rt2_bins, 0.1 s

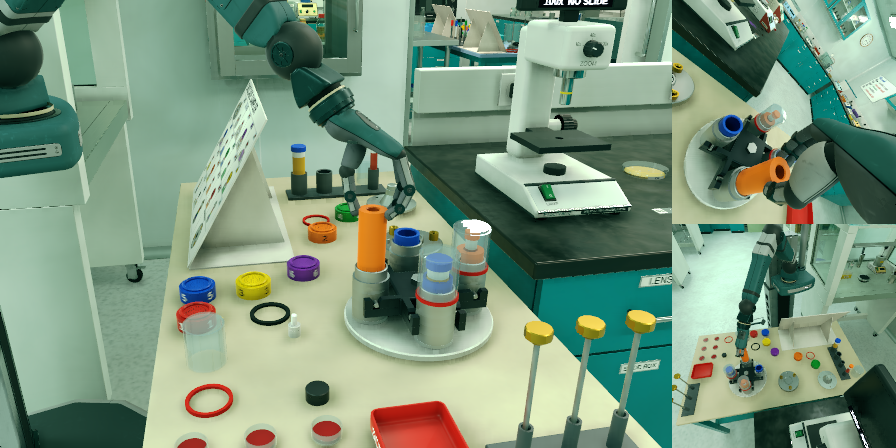R 478 -495 184, -11 -14 -98, 80 -60 0, 33, tips 16 22 124, 21 70 125, 4 70 125. Base. Camera 67 -1152 485, 43 81 -39, 88 -47 0

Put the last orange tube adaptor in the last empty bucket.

0 128 127 123 129 127 126 207 128 128 128 128 128 128 128 128 128 128 128 128
